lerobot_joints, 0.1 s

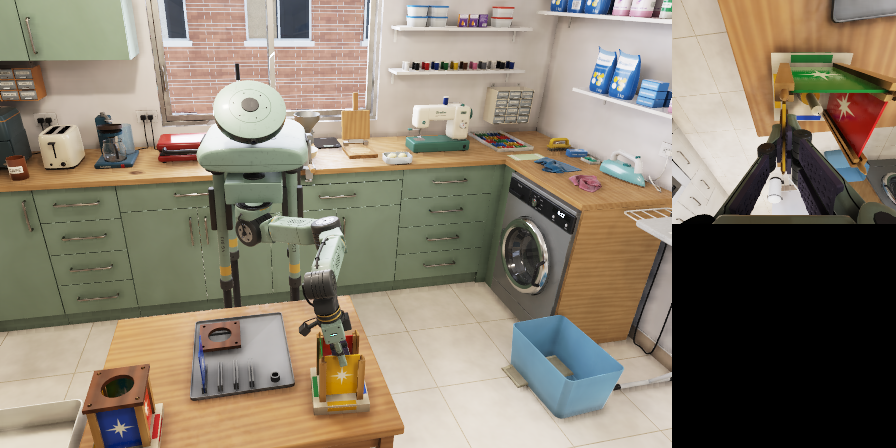R joints -50 106 92 63 -91 -99 -102, 832 253 923, 0 24 -97, -100 -1 0, 2. Torso joints 603. Base. Camera 1821 122 1803, -90 10 -43, 10 99 2
{"j1.pos": -49.9, "j2.pos": 105.5, "j3.pos": 91.7, "j4.pos": 62.6, "j5.pos": -90.8, "j6.pos": -98.8, "j7.pos": -101.9, "grip.pos": 2, "t1.pos": 603.0, "forward.pos": 0.0, "left.pos": 0.0, "turn_left.pos": 0.0}

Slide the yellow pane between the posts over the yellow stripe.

{"j1.pos": -50.4, "j2.pos": 104.3, "j3.pos": 92.2, "j4.pos": 63.9, "j5.pos": -90.2, "j6.pos": -97.5, "j7.pos": -102.8, "grip.pos": 0, "t1.pos": 603.0, "forward.pos": -0.1, "left.pos": 0.2, "turn_left.pos": 0.0}
